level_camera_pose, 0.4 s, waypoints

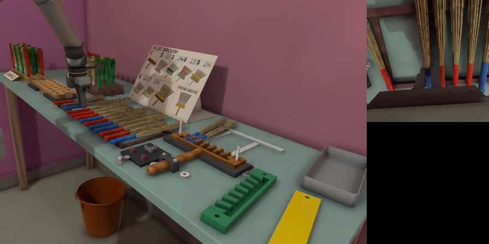R -383 337 1049, 6 100 6, 69 0 -72, 12. Camera 373, 3 34 94, 100 -8 0
R404584512506600506569500428012

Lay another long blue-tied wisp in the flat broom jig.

R413568506506600506570500429000
